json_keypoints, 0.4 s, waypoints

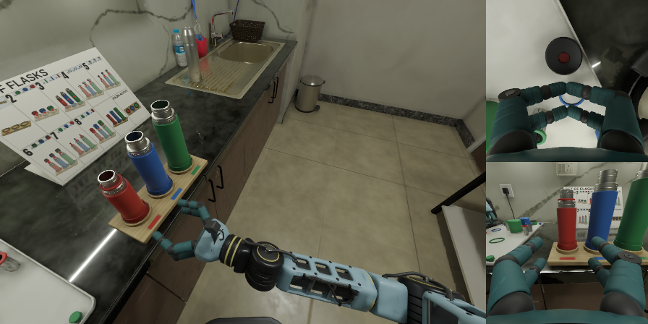R 339 153 937, 43 90 0, 90 -43 0, 69, tips 19 -42 131, 19 43 132, -19 42 131, -19 -43 132. L 87 698 886, 0 0 -100, -56 83 0, 0, tips 19 5 109, 19 -7 109, -19 -5 108, -19 7 109. Base. Camera 130 0 1366, 68 -2 -73, -3 -100 0
{"right": {"points": [287.3, 45.0, 937.1, 299.1, 172.5, 937.3, 379.3, 134.0, 937.5], "thumb": [18.6, -42.4, 131.2], "index": [18.6, 42.7, 131.6], "middle": [-18.6, 42.1, 131.4], "ring": [-18.6, -42.7, 131.6]}, "left": {"points": [86.9, 698.0, 1006.2, 81.3, 706.6, 886.2, 92.4, 690.0, 886.2], "thumb": [18.6, 4.8, 109.2], "index": [18.6, -6.9, 109.3], "middle": [-18.6, -5.3, 107.6], "ring": [-18.6, 6.6, 109.2]}, "base": [0.0, 0.0, 0.000]}

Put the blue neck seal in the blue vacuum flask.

{"right": {"points": [287.4, 45.0, 937.1, 299.2, 172.4, 937.2, 379.3, 134.0, 937.4], "thumb": [18.6, -42.2, 131.2], "index": [18.6, 42.9, 131.6], "middle": [-18.6, 43.0, 131.6], "ring": [-18.6, -42.9, 131.6]}, "left": {"points": [100.4, 706.3, 1008.8, 94.5, 732.3, 888.8, 106.5, 680.4, 888.8], "thumb": [18.6, 24.2, 111.3], "index": [18.6, -26.9, 111.3], "middle": [-18.6, -27.2, 111.6], "ring": [-18.6, 27.0, 111.3]}, "base": [0.0, 0.2, 0.000]}
